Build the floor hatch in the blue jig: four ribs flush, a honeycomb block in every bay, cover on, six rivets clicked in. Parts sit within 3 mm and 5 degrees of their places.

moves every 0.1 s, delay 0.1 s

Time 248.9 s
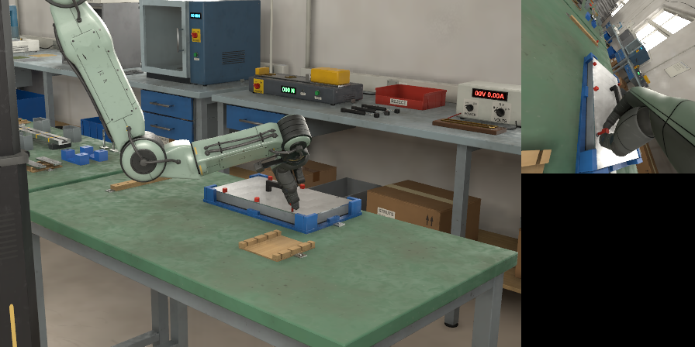C515 R522642710525595519475488596000t519543648i521570650m508554576r486552567e436600657

hold
R500504501t502512496
R500505501
R500500500
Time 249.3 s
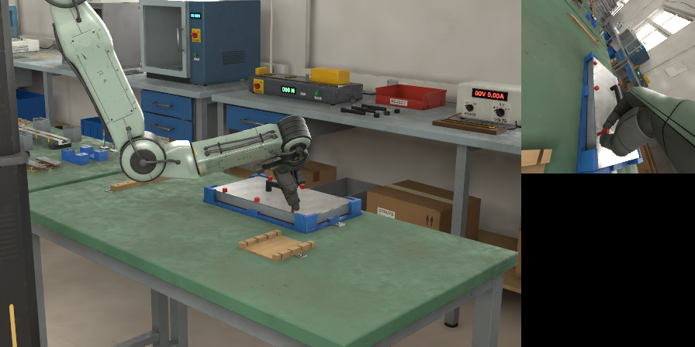C515 R522642710526595519475488596000t518543648i522569650m508554576r486552567e436600657

R500500500
Rt503513497
hold
hold
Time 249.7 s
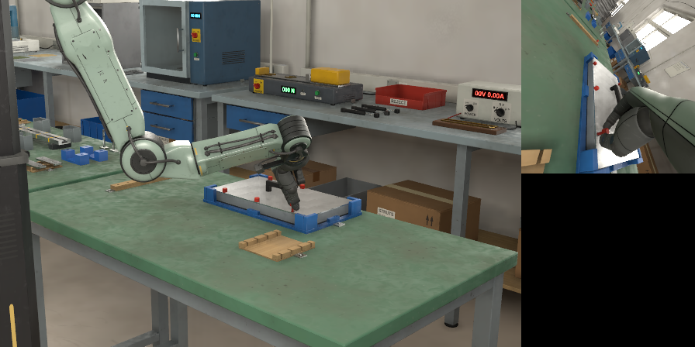C515 R522642710525595519475488596000t519542648i522569650m508554576r486552567e436600657

hold
hold
R500500501
R500499501
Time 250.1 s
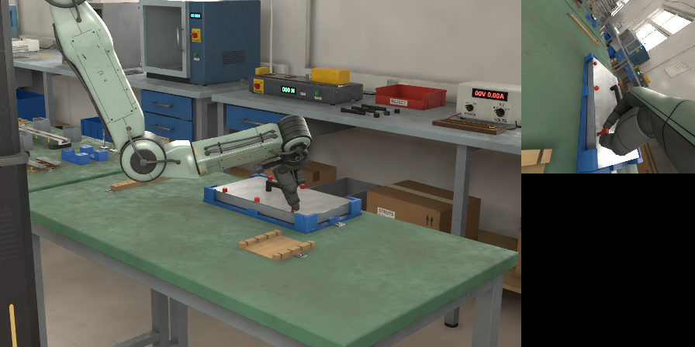C515 R522642710525595519475488596000t519542649i522569650m508554576r486552567e436600657

R499499499
R499499498t503509497i501491497
R499500498t503505499i501495499
Rt502506499r500499501
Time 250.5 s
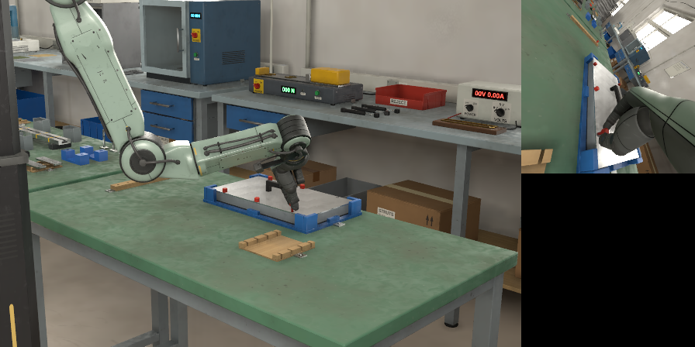C515 R522642710525595519475488596001t520542649i522569650m508554576r486552567e436600657

Rm500500501
Rt500506498i501494498
Rt500506498i501493498
R500501500t500507498
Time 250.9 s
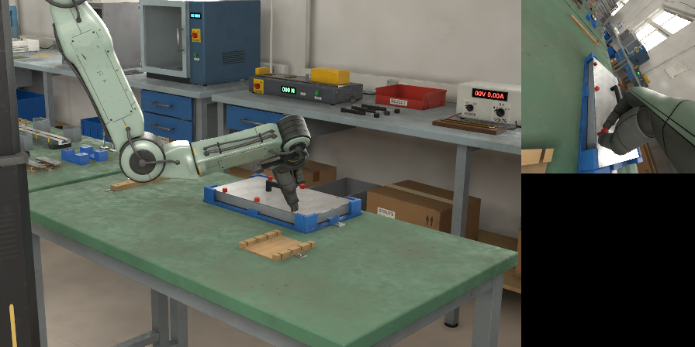C515 R522642709525595519475488596001t520542649i522570650m508554577r486551568e436600657

R500502500m500500499
R500502500i501492497r500500499
R500503500
R500503500
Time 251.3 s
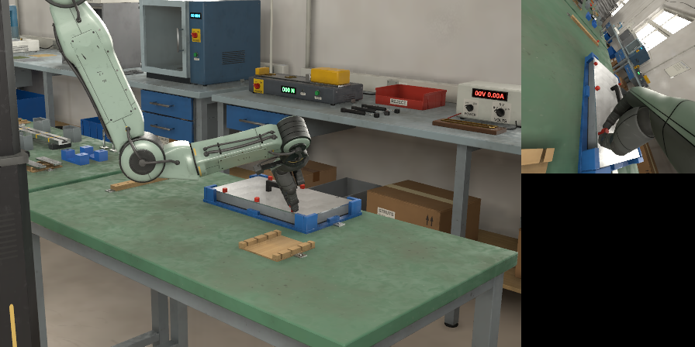C515 R522643709525595519475488596001t520542649i522570650m508554576r486551568e436600657

R500504501t501509498
R500504501t501509497r500501500
R500500500i501491497
Rt501510497i501490497
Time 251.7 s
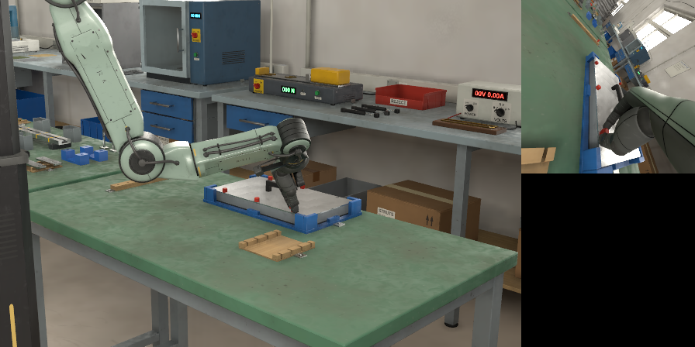C515 R522644709526595519475488596001t520542649i522570650m508554576r486552567e436600657

hold
hold
hold
hold
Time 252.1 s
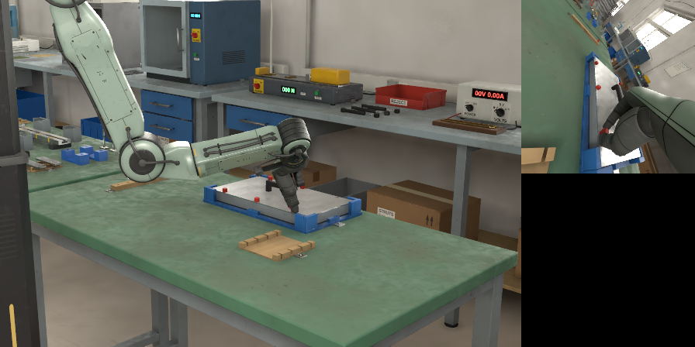C515 R522644709525595519475488596001t520542649i521570650m508554576r486552567e436600657

Rt501509497i502491497
Rt500504499i500496499
Rt500499500i500501500
hold
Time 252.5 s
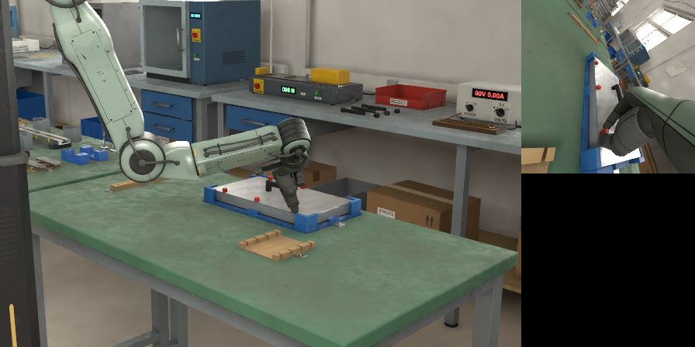C515 R522643709525595519475488596001t520542649i521570650m508554576r486552567e436600657

Rt500499500i500501500
hold
Rt500498500i499502500
Rt500495500i499505500m500500502r500499502
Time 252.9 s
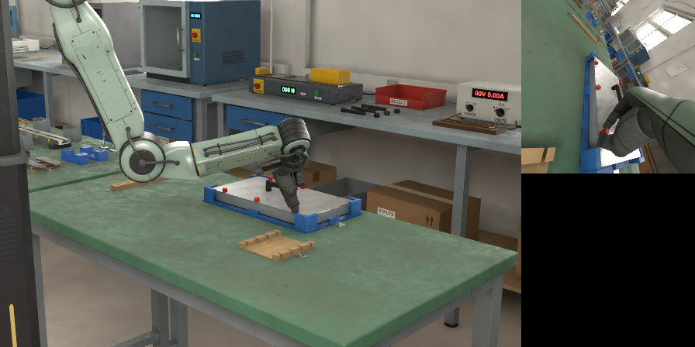C515 R522643709525595519475488596003t520540649i521572650m508554576r486552567e436600657

Rt500495500m500497505r500498506
Rm500499508r500499506
Rt500499500m500500505r501499507
R499494500i500501500m500500503r501499506
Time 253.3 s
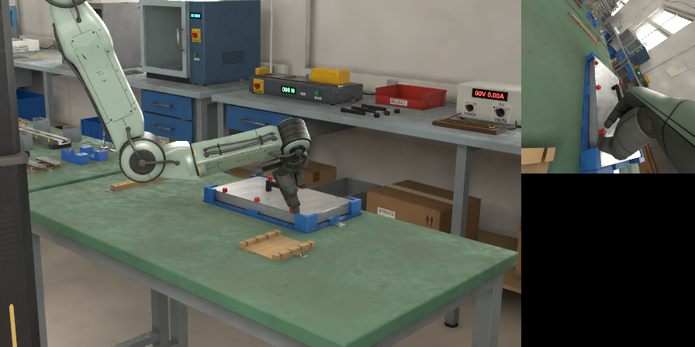C515 R522644709525595519475488596010t519535649i521577650m509552582r486550573e436600657

R499486500m499500503r500498505
R501486499496499503500r500499503
R503491498491499507500m500500503
R505496497488499509500m500500503
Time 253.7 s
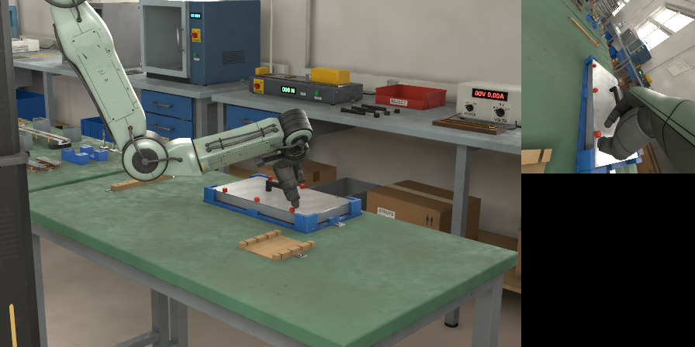C515 R522639709522596515474491596010t519535649i521578650m508552586r486549579e437600658

R505499496486499510500
R504500496486500510500m500501502
R504499496486501510500m500501502
R502501497490501507500
